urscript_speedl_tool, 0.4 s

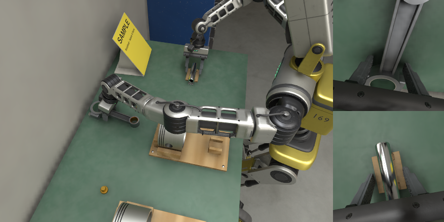R 124 849 867, -8 93 -37, -98 0 22, 56. L -253 858 625, -24 96 11, -39 0 -92, 60. Base. Camera 878, -1 81 59, 100 1 0

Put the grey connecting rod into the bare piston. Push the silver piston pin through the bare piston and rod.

speedl(in_tool([-0.002, 0.000, 0.007, 0.00, 0.00, 0.00]), a=5) # right
rq_move(125) # right
speedl(in_tool([0.001, 0.000, 0.008, -0.01, -0.02, 0.00]), a=5) # left
rq_move(116) # left
set_base([0.000, 0.000, 0.000])
